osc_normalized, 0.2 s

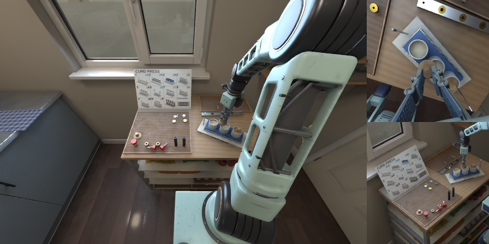R 481 -100 1036, 0 0 -100, 59 -81 0, 19. Base. Camera -2 135 1561, 65 0 -76, 1 -100 0

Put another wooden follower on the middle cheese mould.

[0.007, -0.113, -0.071, 0.000, 0.000, 0.000, 0.84, 0.000, 0.000, 0.000]
